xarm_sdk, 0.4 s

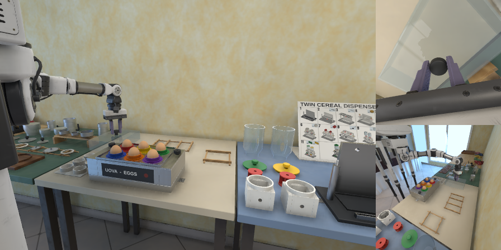R 857 177 87, 0 0 -100, -80 61 0, 31. Base. Camera -29 -446 370, 94 23 -23, 24 -97 1
arm.set_servo_cartesian([856.6, 177.1, 86.9, 179.8, 0.1, -127.3])
arm.set_gripper_position(238)
base.move(0.0, 0.0, 0.0)

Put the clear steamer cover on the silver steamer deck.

arm.set_servo_cartesian([830.5, 148.9, 167.2, 180.0, 0.2, -115.0])
arm.set_gripper_position(6)
base.move(0.1, 0.0, 0.0)
